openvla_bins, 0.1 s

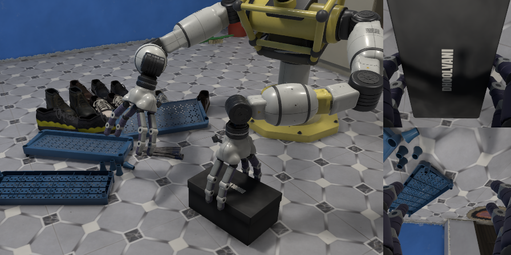R -268 57 1588, -32 94 13, 70 33 -63, 200, tips 29 -113 235, 29 113 234, -29 112 235, -29 -113 235. L 165 236 1463, 1 89 46, 71 -33 62, 194, tips 29 110 236, 29 -110 236, -29 -109 236, -29 110 236. Camera 1022, 0 -88 -47

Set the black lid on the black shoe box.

128 128 128 128 128 128 253 128 128 128 128 128 128 128 128 128 128 128 128 128 131 130 128 128 127 227 128 128 128 128 129 128 128 128 128 128 128 128
